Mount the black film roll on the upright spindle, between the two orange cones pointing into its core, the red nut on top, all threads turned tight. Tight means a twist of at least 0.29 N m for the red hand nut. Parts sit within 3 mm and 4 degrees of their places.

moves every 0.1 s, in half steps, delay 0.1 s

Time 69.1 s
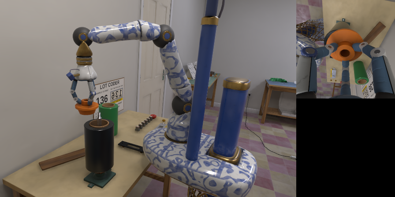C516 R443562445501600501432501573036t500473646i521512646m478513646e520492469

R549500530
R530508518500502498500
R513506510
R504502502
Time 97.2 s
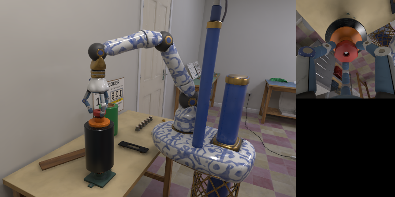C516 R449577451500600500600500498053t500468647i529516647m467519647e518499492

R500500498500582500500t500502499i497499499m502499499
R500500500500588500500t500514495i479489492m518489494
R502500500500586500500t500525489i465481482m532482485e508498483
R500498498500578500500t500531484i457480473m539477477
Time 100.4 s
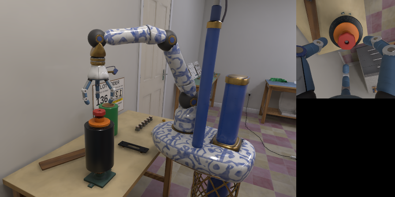C516 R449559451500600500530500405089t500448646i546525646m455527646e522498488

R500434500
R500456500
R500480500
R500494502
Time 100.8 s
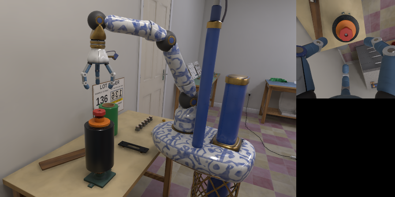C516 R449546451500600500530500405088t500448646i545526646m455526646e520499488

hold
hold
hold
hold
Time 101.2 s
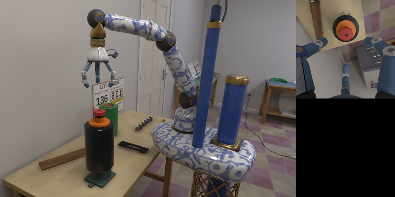C516 R449546451500600500530500405088t500448646i545526646m455526646e520499488

hold
hold
hold
hold
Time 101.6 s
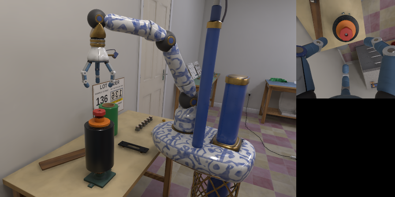C516 R449546451500600500531500405088t500448646i545526646m455526646e520499488

hold
hold
hold
hold
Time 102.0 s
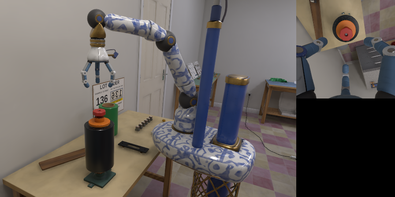C516 R449546451500600500531500405088t500448646i545526646m455526646e520499488

done
